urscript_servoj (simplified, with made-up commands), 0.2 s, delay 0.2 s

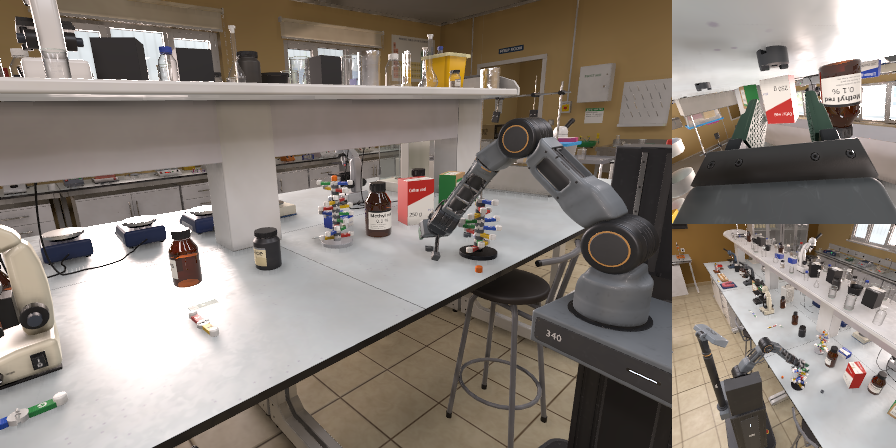R joints 84 39 104 -121 33 -36, 35 -598 965, -39 -78 -50, 89 -45 0, 50. Torso joints 521. Base. Camera 972 378 1369, -48 -84 -26, -86 50 -5
servoj([1.4637, 0.6797, 1.8196, -2.1183, 0.5843, -0.6318])
rq_move(120)
set_torso([0.521])
set_base([0.000, 0.000, 0.0000])

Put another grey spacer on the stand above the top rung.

servoj([1.4688, 0.6876, 1.8261, -2.1561, 0.5807, -0.5966])
set_base([0.000, 0.000, 0.0007])
